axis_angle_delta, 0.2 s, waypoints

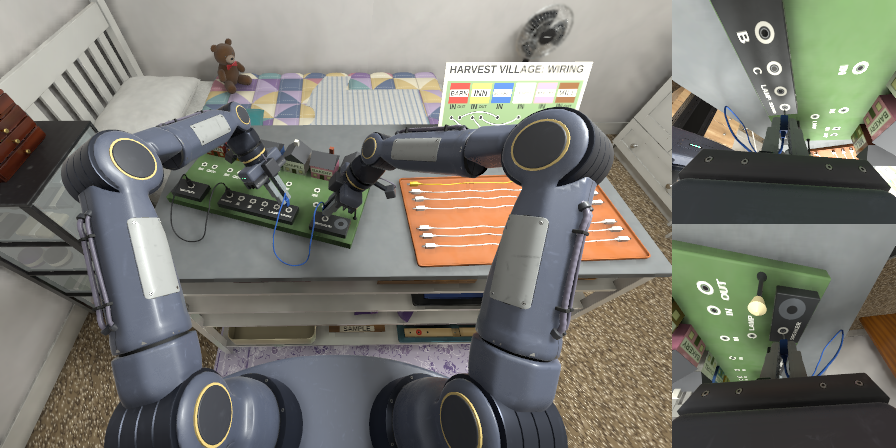R 523 21 88, 1 52 -85, -100 3 0, 11. L 559 139 89, -27 -44 -86, 85 -52 0, 11. Base. Head 0 54. Camera 37 0 696, 58 0 -81, 0 -100 0

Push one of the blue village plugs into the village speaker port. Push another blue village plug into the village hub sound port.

right position: 0.0 -0.1 -0.4; rotation: -0.99 -0.01 -0.15 0.5; gripper: 0.0
left position: 0.0 -0.2 -0.5; rotation: 0.93 -0.29 0.21 0.9; gripper: 0.0
base: 0.0 0.0 0.0
